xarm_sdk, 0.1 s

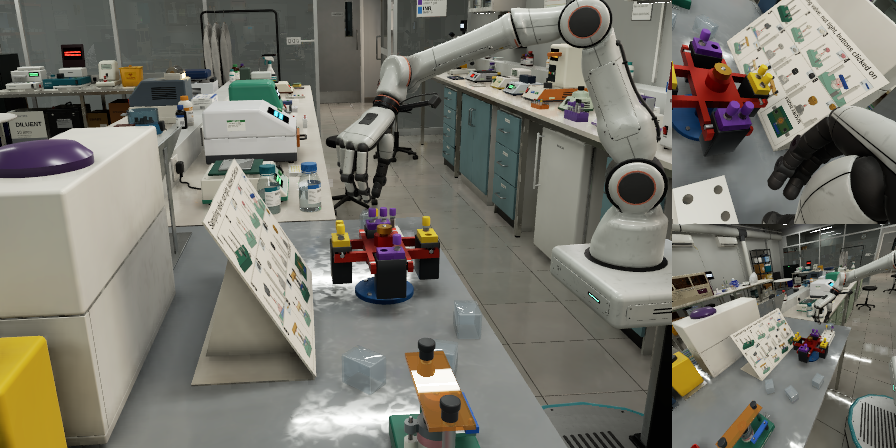R 617 -152 1002, 2 2 -100, 77 63 3, 24, tips 21 44 176, 33 89 178, 9 90 178, -14 57 94, -30 55 85. Base. Camera 839 1198 1374, -10 -94 -31, -99 11 -2
arm.set_servo_cartesian([617.4, -152.0, 1001.8, 178.6, -0.3, 129.2])
arm.set_gripper_position(149)
arm.move_thumb(20.8, 44.1, 176.3)
arm.move_index(33.4, 89.0, 178.4)
arm.move_middle(8.6, 89.5, 177.9)
arm.move_ring(-13.8, 57.3, 93.7)
arm.move_little(-30.3, 55.2, 84.8)
base.move(0.0, 0.0, 0.0)

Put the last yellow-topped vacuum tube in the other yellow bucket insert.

arm.set_servo_cartesian([600.9, -193.1, 985.9, 179.7, -0.5, 132.7])
arm.set_gripper_position(150)
arm.move_thumb(20.9, 43.9, 176.4)
arm.move_ring(-13.8, 57.4, 93.9)
arm.move_little(-29.5, 55.3, 84.3)
